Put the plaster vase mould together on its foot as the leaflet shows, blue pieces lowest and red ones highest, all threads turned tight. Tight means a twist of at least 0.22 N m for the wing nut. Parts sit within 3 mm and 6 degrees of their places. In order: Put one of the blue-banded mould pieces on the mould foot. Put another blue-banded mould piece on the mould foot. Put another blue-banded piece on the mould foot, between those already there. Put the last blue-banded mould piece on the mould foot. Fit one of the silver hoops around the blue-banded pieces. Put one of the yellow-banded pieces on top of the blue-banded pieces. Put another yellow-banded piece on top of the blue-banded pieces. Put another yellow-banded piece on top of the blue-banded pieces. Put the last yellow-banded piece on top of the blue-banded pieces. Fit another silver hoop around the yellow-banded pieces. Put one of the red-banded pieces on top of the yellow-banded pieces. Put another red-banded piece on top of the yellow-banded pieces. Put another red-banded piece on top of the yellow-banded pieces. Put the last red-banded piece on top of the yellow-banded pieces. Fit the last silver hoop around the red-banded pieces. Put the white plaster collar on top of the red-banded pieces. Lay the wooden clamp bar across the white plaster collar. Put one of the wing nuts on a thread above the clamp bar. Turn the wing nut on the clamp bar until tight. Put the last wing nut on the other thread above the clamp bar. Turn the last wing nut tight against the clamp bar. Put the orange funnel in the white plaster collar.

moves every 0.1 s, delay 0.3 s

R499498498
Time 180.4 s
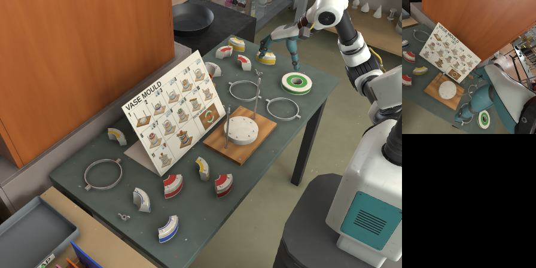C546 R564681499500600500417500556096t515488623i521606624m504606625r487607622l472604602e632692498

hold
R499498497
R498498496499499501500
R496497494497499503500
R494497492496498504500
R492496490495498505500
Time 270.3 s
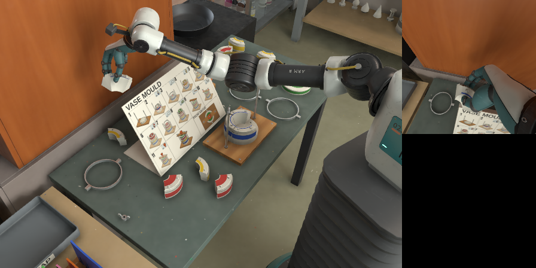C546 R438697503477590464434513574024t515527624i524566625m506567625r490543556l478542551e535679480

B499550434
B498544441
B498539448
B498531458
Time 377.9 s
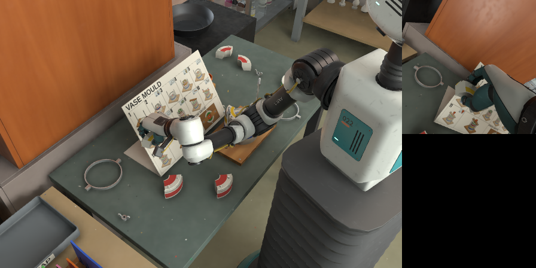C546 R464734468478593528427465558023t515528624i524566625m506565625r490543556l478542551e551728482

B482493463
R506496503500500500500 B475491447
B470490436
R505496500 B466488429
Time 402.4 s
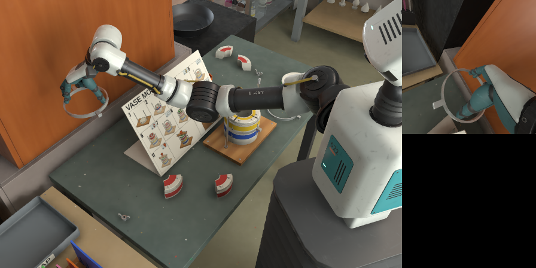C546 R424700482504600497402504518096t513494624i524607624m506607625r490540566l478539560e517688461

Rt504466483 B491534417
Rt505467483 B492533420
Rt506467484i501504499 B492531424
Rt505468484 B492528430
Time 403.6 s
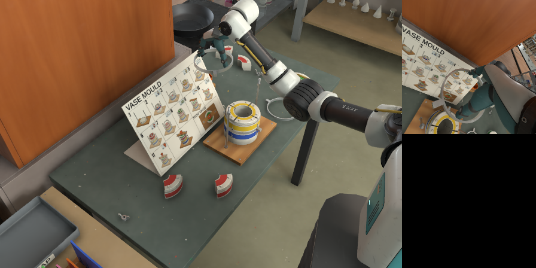C546 R519700528502600496429504570096t515493625i524606624m506607625r490540566l478539560e581688459

hold
hold
Ri500503499
Ri500502499m499529489
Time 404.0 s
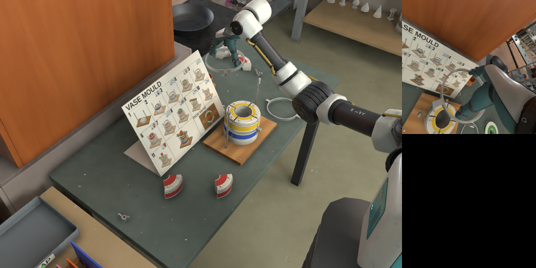C546 R524700529502600496431504572096t515493625i524606624m506606625r490540566l478539560e584688458

Rt502468484i500501500
Ri500499500
Ri500497501
hold
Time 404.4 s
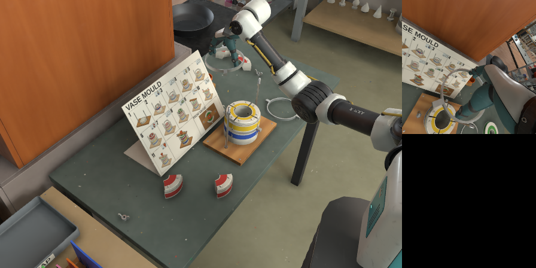C546 R524700529502600496431504572096t515493625i524606624m506606625r490540566l478539560e584688458

Ri500500501
Ri500502500
R501498498
Rt502469485
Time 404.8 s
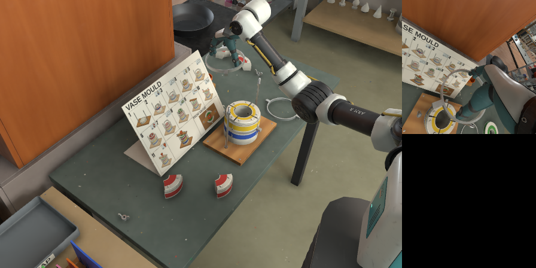C546 R524700529502600496431504572096t514492624i524604625m506606626r490540566l478539560e584688458

Rm500530488
R501497498i500502499
hold
Rt503469484
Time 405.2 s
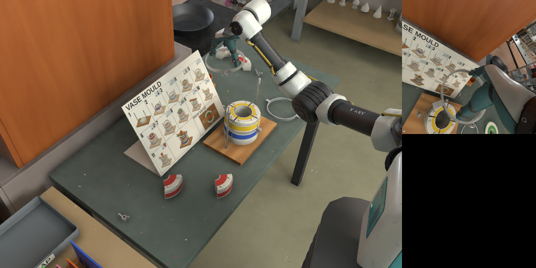C546 R524700529502600496431504572096t513492624i524605625m506606625r490540566l478539560e584688458

Rt503469484m499531488
Rt504469483i500503499
Rt505468483
hold
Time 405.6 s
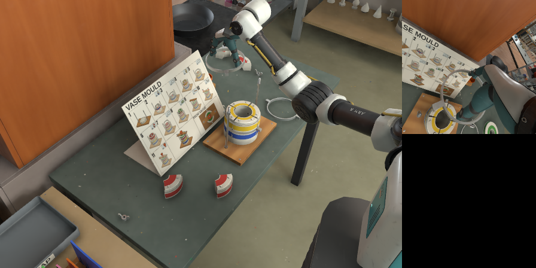C546 R524700529502600496431504572096t512491624i523603625m507605625r490540566l478539560e584688458

R502500498500498500500t506468483
R505508496500493500500
R511518495501487500500t504468483i501503499m499532488
R516530493501479501500
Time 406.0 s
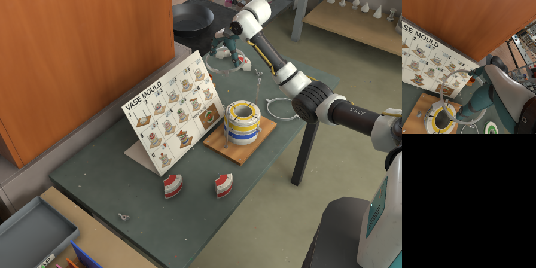C546 R524700529502600496431504572096t513492624i523604625m506605625r490540566l478539560e584688458

R521537493501474501500i501503499
R522541492501472501500
R522541491501471502500t504467483i500503499
R521540491501471502500
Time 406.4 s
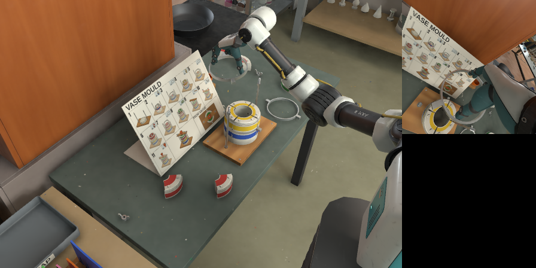C546 R529711527502600497415503552096t515492624i524605625m507605625r490540566l478539560e597694461

R521540491501472501500t504468484i500504499m498532488
R520539492501473501500t504468484
R518536492500476501500t505468484m498532487
R514533494500482501500i501503499m498531487
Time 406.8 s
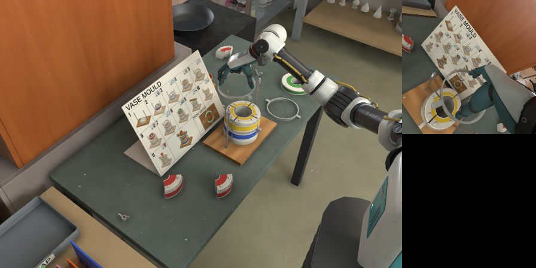C546 R537727524501600499402501519096t515492624i524605625m507605625r490540566l478539560e609697463

R509525496500489501500t504468484
R504513497
R502502498500498500500
hold
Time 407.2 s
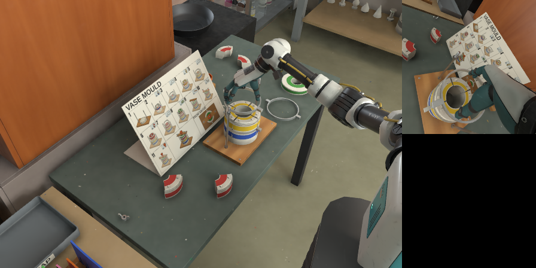C546 R543743522500600500401500488096t516493624i523606624m507606626r490540566l478539560e613698462

Rt503468484
hold
Rm497531487
R501502499497501501500t502468484
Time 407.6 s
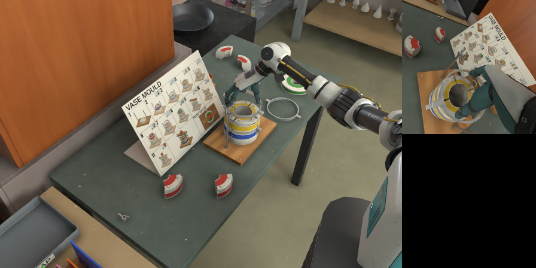C546 R544744522500600500401500486096t515493625i524606624m507606626r490540566l478539560e612698462

R502507499492503502500
R502511499492502501500
R502512498t503468484
R501510498500500500500
R501508497t505468483i502504498
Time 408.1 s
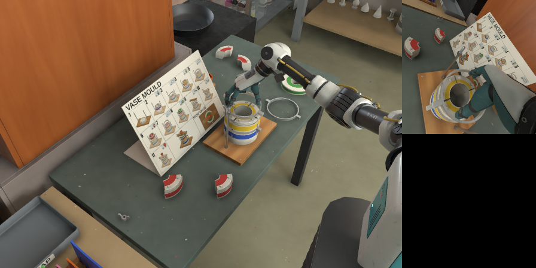C546 R544747522498600493401497489096t514492624i523605624m506606625r490540566l478539560e609697463

R501504497
Rt504468483m498532487
hold
Ri501506498
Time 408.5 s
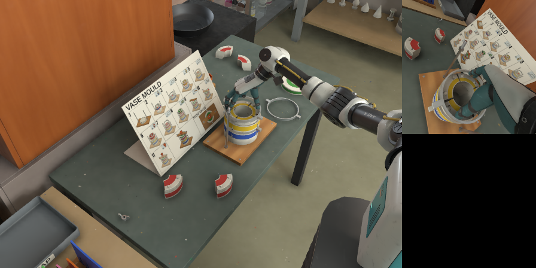C546 R544751522498600492401497489096t515492624i523605625m506606625r490540566l478539560e607697462

Rt503468484
Rt501491497i500497500m500507498
Rt501499499m500498499
Rt500501500i500495501m500496500
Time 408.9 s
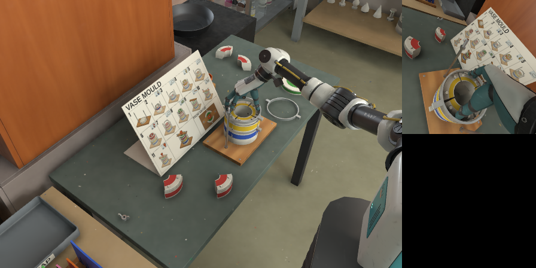C546 R544752522498600492401497489096t514492624i524604625m506605625r490540566l478539560e607697462

Rm500495500
Rt500505502i500504499m500498501r500500499l501500499
Rm500499500r500500497l501501498
Rt501500500i500504498r500500501l501500500
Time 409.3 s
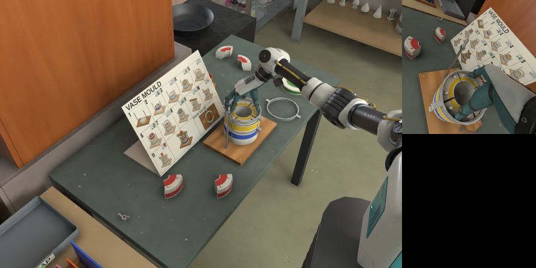C546 R544752522498600492401497489095t515491624i524598627m506604625r490540566l478539560e607697462

Rt500501500i500502499m500497500r499500500l500501500
Rr500500499l500500499
Rt500498499i500501500m500499500r500500501l500500501
Rt500502500i500497500m500498500r501500500l500499500
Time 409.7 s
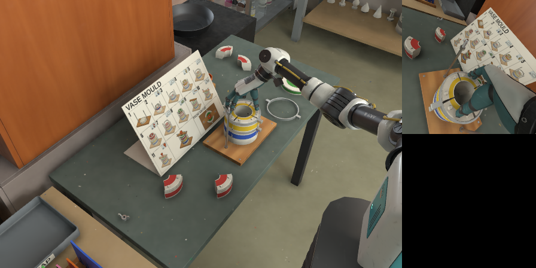C546 R544752522498600492401497489090t515496625i524600626m506601625r490540565l479539559e607697462

Rt500499500i500499500m500499500r500500502l500500501
Rt500499500i500499500m501500500l500500501
hold
Rm500501500
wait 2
R501497498
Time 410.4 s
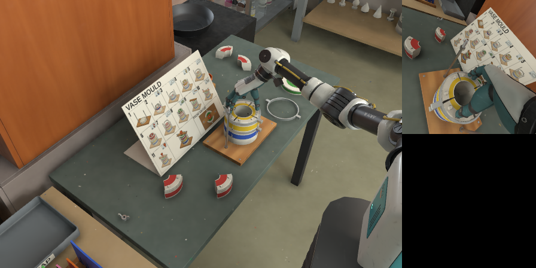C546 R544752522498600492401497489090t515495625i524600626m506599625r490540566l479539560e607697462

R502497497
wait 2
R501497498
hold
R501497498t500501500i500498500m500498500
R501491498t500511500i500489500m500488500
R501482498i500489500
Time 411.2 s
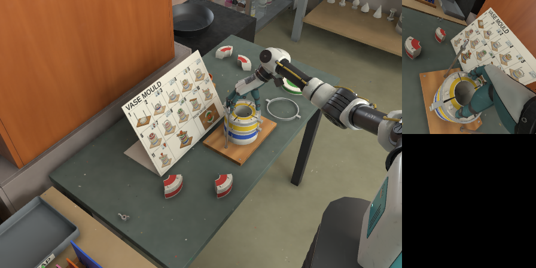C546 R544752522498600492401497489090t515495625i524600626m506599625r490540566l479539560e608697462

R497475495t500509500i500490500m500495500
R493472490500499499500t500501499i500497500m500497500
R484472482500499498500t500502500i500498500
R475474473501499497500t500503500m500496500r500500499l500500499
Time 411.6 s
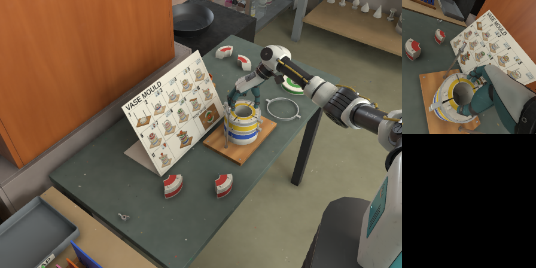C546 R544747522498600492401497489068t515505625i524588626m506588625r490540566l479539560e610697463

R466477461502501497500t499500500i500501500m500499500r500499500l501500500
R462479452502503496500t500504500i500498500m500497500r500500499l500500499
R462484447502506495500t500499500i500500499m500501500r500500501l501500500
R466490447502509495500t500504500i500498500m500498500r500501500
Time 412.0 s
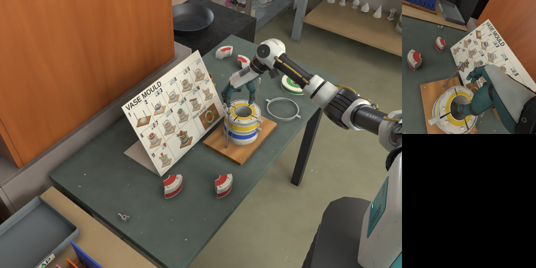C546 R537738514501600493401500488064t515507625i524586626m506586625r490540566l478539559e609698462

R471499454502511497500t500499500i500501500m500501500
R475507464502511499500
R473518471502512501500
R468528473502514503500
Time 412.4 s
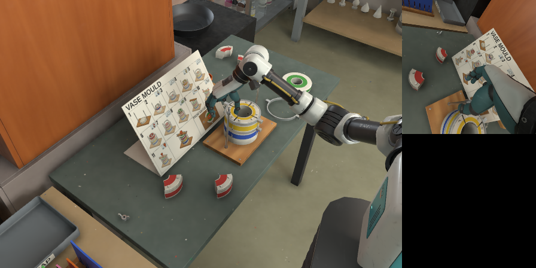C546 R521733492507600496400507500062t515509625i524586625m506585625r490541566l479539559e601710451

R462535471502516503500
R459536468502518503500
R457535463503519502500
R457533461503520502500
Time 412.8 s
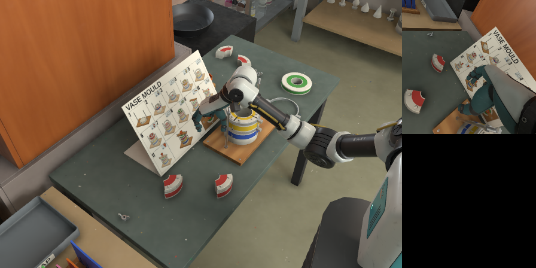C546 R508744482504600497402504519064t515508625i524586626m506586625r490541566l479539559e591719436

R458531460503520502500
R459528461502520501500
R464524465502517501500
R473516473502512501500
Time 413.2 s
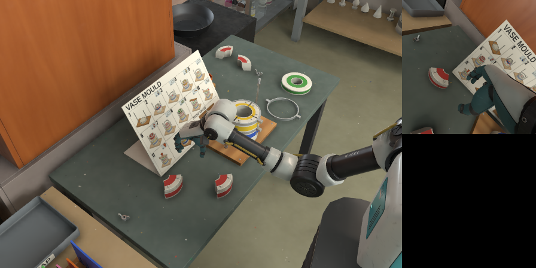C546 R491758467501600499411501545064t515508625i524586626m506586625r490541566l479539559e578723415

R485509483501507501500
R494502493
R500499498501501500500
hold
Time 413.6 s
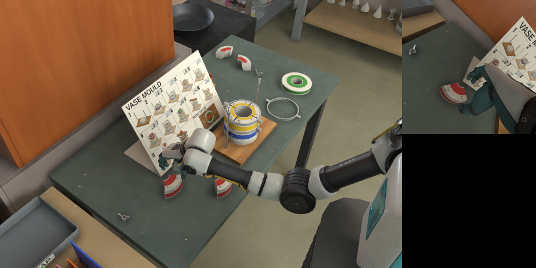C546 R480765456500600500420500560064t515507625i524586626m506586625r490541566l479539559e570720405

R501499499500500500500
R500499499
hold
R500502499
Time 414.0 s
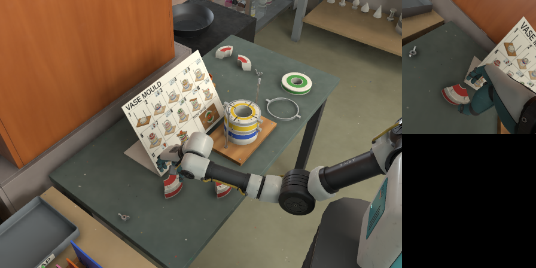C546 R479766456500600501421500561064t515507625i524586626m506586625r490541566l479539559e569719403

R501514500
R501525501
R501530500
R500527499500500500500
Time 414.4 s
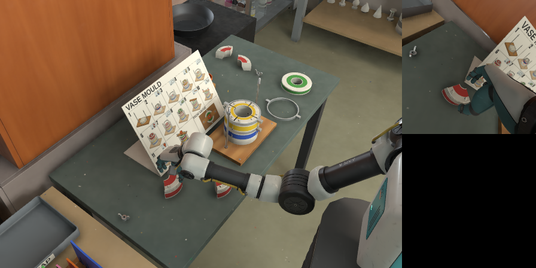C546 R479768456500600500421500561064t515507625i524586626m506586625r490541566l479539559e569719403

R501522498
R501515499
hold
R500500499
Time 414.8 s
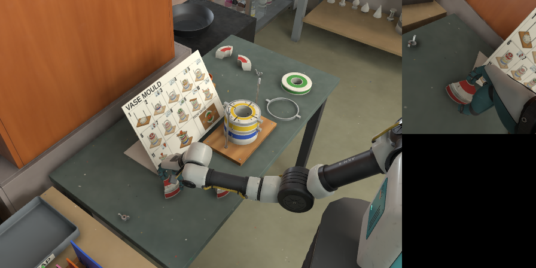C546 R479780456500600500421500561064t515507625i524586626m506586625r490541566l479539559e568718405

hold
Rt500507500i500492500m500492500
Rt500511500i500488500m500488500
Ri500488500m500488500
Rt500510500m500495500
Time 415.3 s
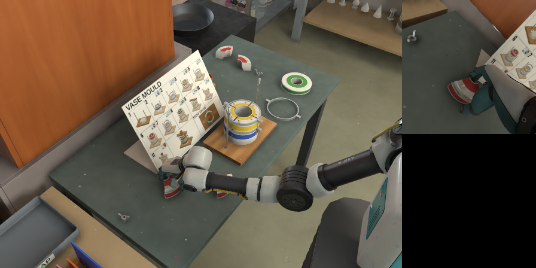C546 R479782456500600500421500561062t515508625i524585626m506585626r490541566l479539559e568718405

Rt500498500i500494500
Rt500503499i500497499m500497499
Rt501511498i499494499m500493498r500500498l500500498
Rt502521496i499493498m500490497r500500497
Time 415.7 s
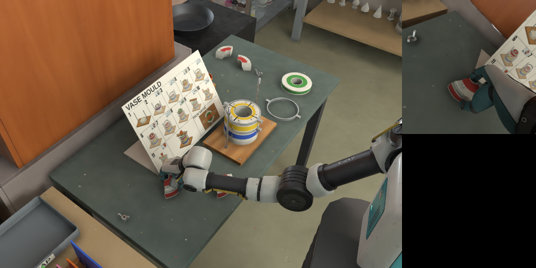C546 R479782456500600500421500561044t515516625i524574626m506575626r490541566l479539559e568718405

Ri499492498l500500497
Rt501521496i499489498m500489497r500500497
Rr500500497l501500498
Rl501501498
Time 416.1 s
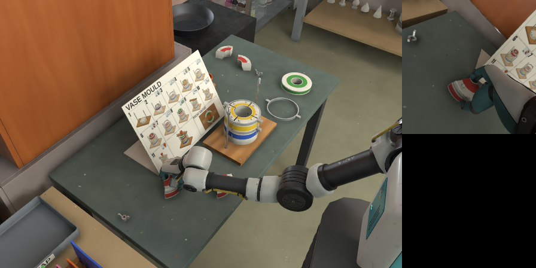C546 R479782456500600500421500561041t515518624i523573625m506573625r490541563l479539557e568718405

Rr500500497l501501498
hold
Rr500500497l500500498
hold
R500498500r499501498l500500498
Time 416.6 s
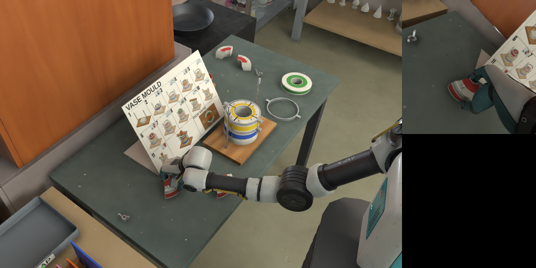C546 R479782456500600500421500561040t515517624i523572625m507572625r491541559l479540554e568718405

hold
hold
Ri500491498r500501499l500501499
hold
hold
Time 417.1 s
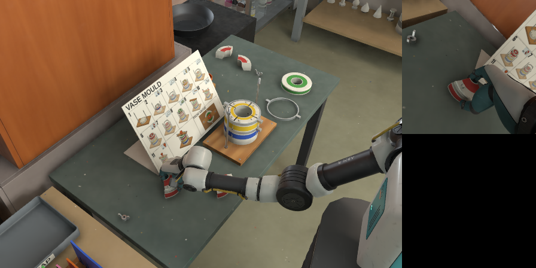C546 R479782456500600500421500561040t515517624i523572625m507572625r490541557l479540552e568718405

R501491499r500501499
R502482500
R504472506500498500500
R509467515500495500500
R516461528499492500500
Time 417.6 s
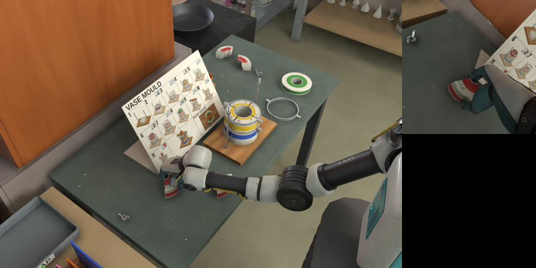C546 R479779457500600500421500561040t515517624i524572625m507572625r490542556l478541551e568719405

R522458538499489500500
R526454546499487501500
R528454547499487501500
R529454547499488500500
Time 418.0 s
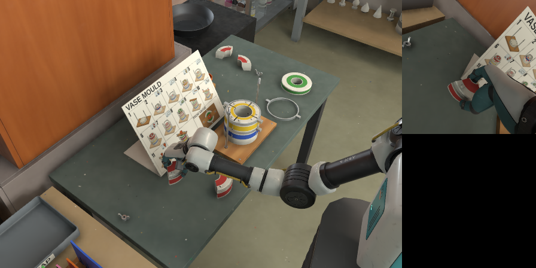C546 R484765467500600499415500553040t515517624i524572625m507572625r490543556l478541551e573720412

R529455545499490500500t502521495l500501500
R531454545500491500500
R532454545500491500500
R533455545500488500500
